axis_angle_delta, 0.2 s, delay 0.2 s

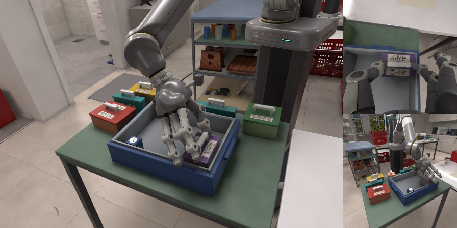R 718 122 871, -10 57 -81, 95 31 10, 59, tips 0 -44 176, 30 95 176, 0 38 178, -30 95 176. Camera 1091 445 1287, -55 -62 -56, -71 70 -9

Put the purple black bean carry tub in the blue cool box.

position: 0.1 0.1 -1.1; rotation: -0.22 -0.86 -0.45 0.2; gripper: 4.4; thumb: 0.0 1.1 -0.2; index: 0.0 0.0 0.0; middle: 0.0 -1.5 -0.3; ring: 0.0 0.0 0.0
